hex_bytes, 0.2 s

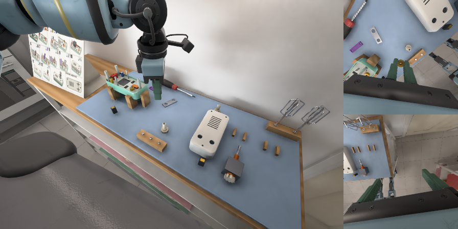R 445 129 47, -1 100 0, 91 0 -42, 110. L -43 261 324, 1 100 0, 0 0 -100, 16. Base. Head 25 48. Camera 426, 0 74 67, 100 0 0

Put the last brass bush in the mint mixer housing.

8008008008008008000006985987927EC7F440DE0F800800800800800
